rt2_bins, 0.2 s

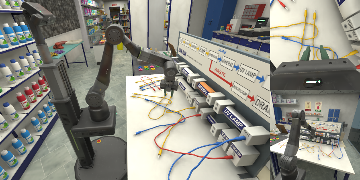R 574 -18 123, 12 25 -96, 91 -41 0, 33. Base. Camera 305 -789 635, 4 86 -51, 100 -7 -5

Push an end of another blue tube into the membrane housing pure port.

0 111 142 128 125 129 175 178 128 128 128
